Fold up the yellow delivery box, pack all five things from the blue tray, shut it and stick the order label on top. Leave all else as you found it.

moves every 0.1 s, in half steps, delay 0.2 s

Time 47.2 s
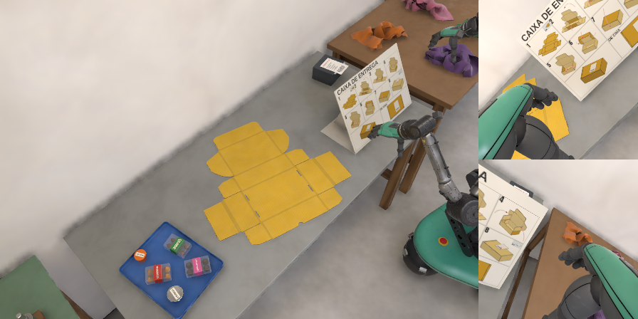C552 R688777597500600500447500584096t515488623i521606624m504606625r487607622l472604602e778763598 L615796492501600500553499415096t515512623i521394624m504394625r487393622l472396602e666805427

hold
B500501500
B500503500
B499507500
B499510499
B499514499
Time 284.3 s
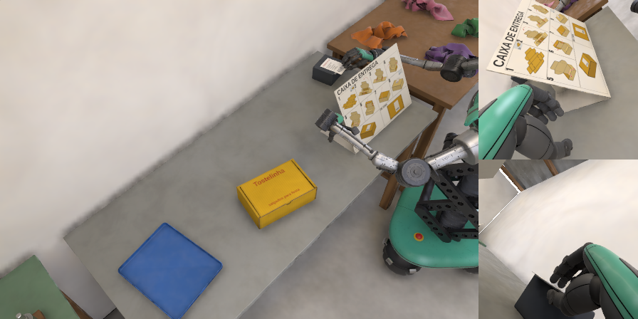C552 R605827643415544470459410485008t515535624i521558625m504558625r488555622l472558609e717812612 L570809518499600506453505412036t515479624i521428625m504427626r488427622l473425609e622781449

Rt500504500i500495500m500495500r500499499
Rt500504500i500499500m500500499
Rt500505500i500500499m500500499
Rt500505499i500495499m500497499l500496500
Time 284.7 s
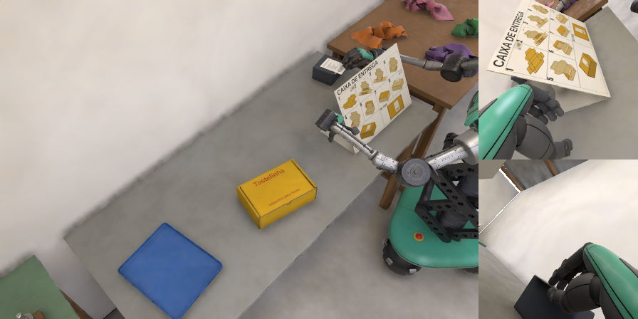C552 R605827643415544470459410485001t515537625i521553626m504554626r488552622l472553609e717812612 L571809518499600506453505412036t515479624i521428625m504427626r488427622l473425609e622781449

Rt500509497i499491498m500495499r500498499
Rt501513494i499488496m500493498
Rt501514494
Ri500492496
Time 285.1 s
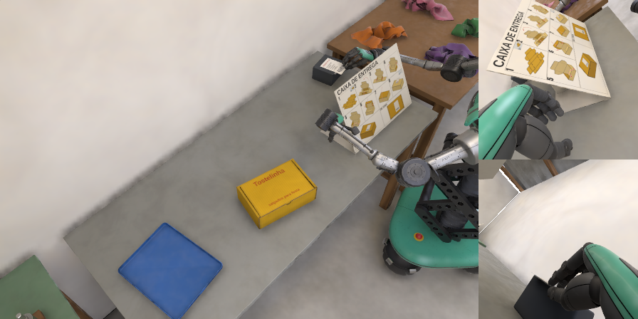C552 R605827643415544470459410485000t515539625i521552626m504554626r487553622l472550609e717812612 L571809518499600506453505412036t515479624i521428625m504427626r488427622l473425609e622781449

hold
Ri499492497
hold
R500502500
R502488501
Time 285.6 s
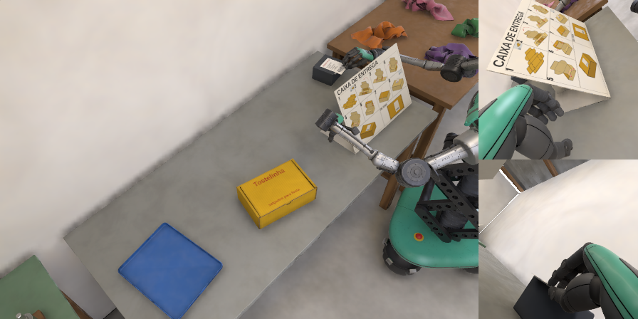C552 R605826643415544470459410485000t515539624i521551625m503553626r487552621l472549609e717812612 L571809517499600506453505412036t515479624i521428625m504427626r488427622l473425609e622781449

R505472503
R507454504
R512438505e532500515
R514426504e534496521
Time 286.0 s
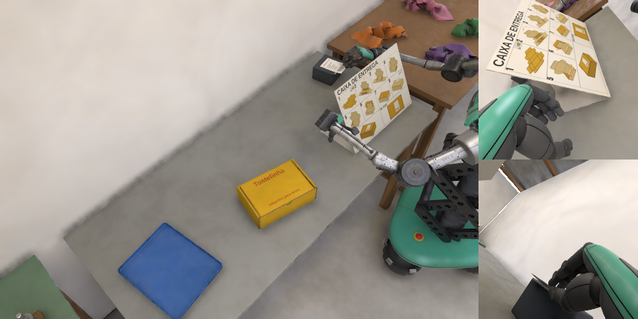C552 R605825643415544470459410485000t515540624i521551626m503552625r487552621l472549609e718813612 L570809518499600506453505412036t515479624i521428625m504427626r488427622l473425609e622781449

R513420502e529492520
R511418503e525488520
R513416500e525486521
R521402487e535486525
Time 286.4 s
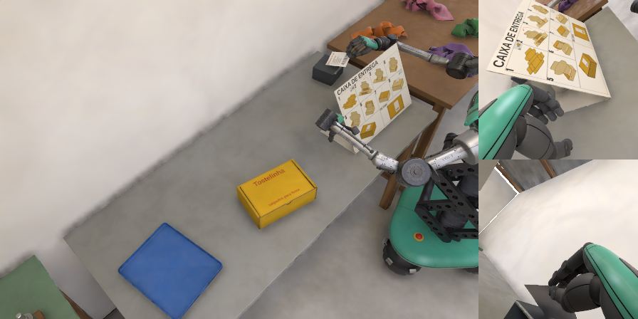C552 R607811644415544470458410485000t515541624i521551626m503551625r487552621l472549609e725812616 L571809518499600506453505412036t515479624i521428625m504427626r488427622l473425609e622781449

R532388474e546482528
R536378466e547474531
R537376464e542464535
R536378462e538456536
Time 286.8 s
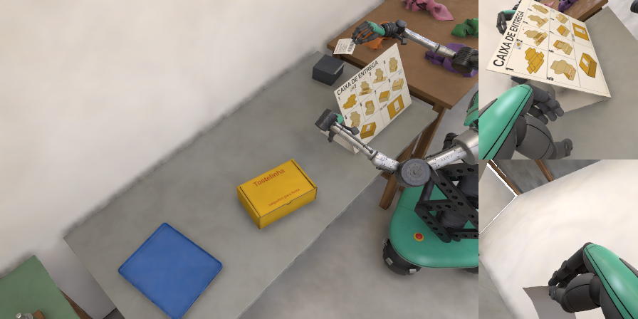C552 R612788641415544470458410485000t515541624i521551626m503551625r487552621l472549609e733808622 L570809518499600506453505412036t515479624i521428625m504427626r488427622l473425609e622781449

R537376464498498501500e532448536
R537376464e526440536
R534384467e523440533
R521430479501498502500e512462519
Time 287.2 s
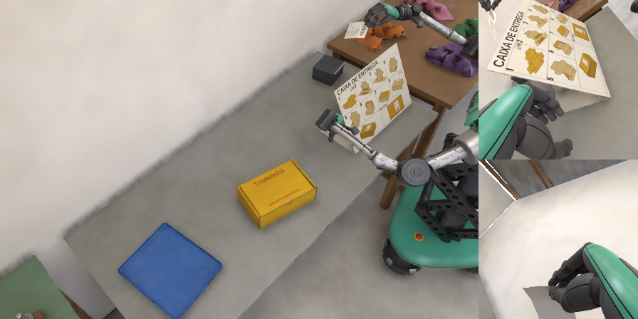C552 R619764634416544470458410485000t515541624i521551626m503551625r487552621l472549609e741798630 L570809518499600506453505412036t515479624i521428625m504427626r488427622l473425609e622781449

R508476493e504490505
hold
hold
hold
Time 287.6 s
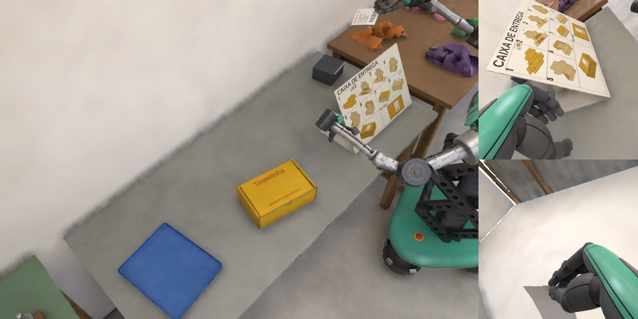C552 R625745628416544469459410484000t515541624i521551626m503551625r487552621l472549609e745790635 L571809517499600506453505412036t515479624i521428625m504427626r488427622l473425609e622781449

hold
B500503499
B501511496
B502522491
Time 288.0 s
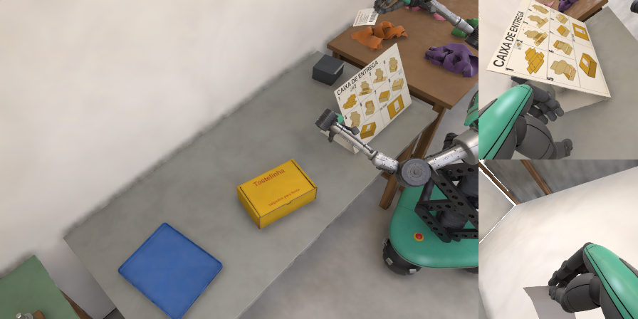C552 R625745628416544469459410485000t515541624i521551626m503551625r487552621l472549609e744790635 L570809518499600506453505412036t515479624i521428625m504427626r488427622l473425609e622781449

B504534486
B505544482
B505552479
B506557478
